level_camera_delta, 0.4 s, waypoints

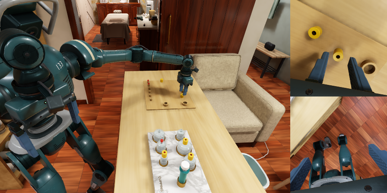R -215 306 286, 0 100 0, -48 0 -88, 110. L 245 583 906, 0 100 2, 29 1 -96, 38. Base. Camera 637, 0 57 82, 100 0 0

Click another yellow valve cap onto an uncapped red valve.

R500500500 L498526500500500500500 B500500500
